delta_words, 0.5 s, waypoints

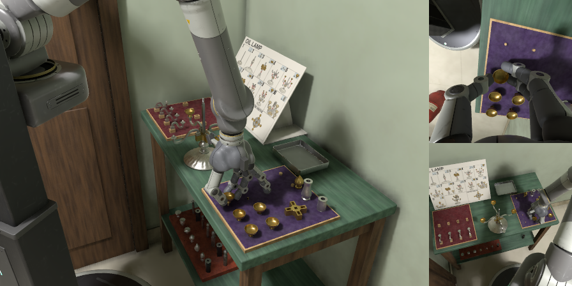R 39 663 830, 0 100 0, 84 0 54, 24, tips 0 -25 175, 30 10 178, 0 22 178, -30 103 172. Base. Camera 712, 0 51 86, 100 1 0

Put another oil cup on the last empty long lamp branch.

R left 15 up 46 away 8 cw 5 close 15t500502500i500499499m500498499r500506496 B500500500
